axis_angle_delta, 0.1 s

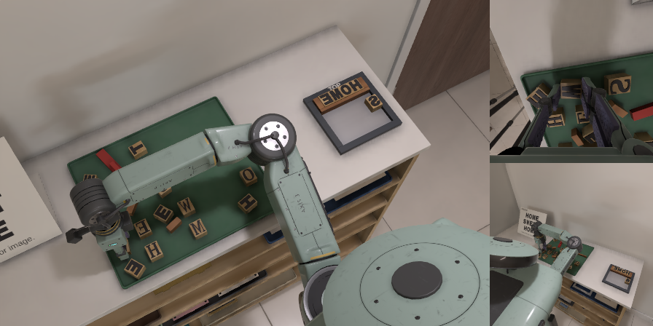R 639 254 36, 0 0 -100, 95 -32 0, 35. Base. Camera 147 267 1226, 36 -27 -89, -61 -79 -1

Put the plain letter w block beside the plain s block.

position: 0.0 0.0 0.3; gripper: 0.0
base: 0.0 0.0 0.0
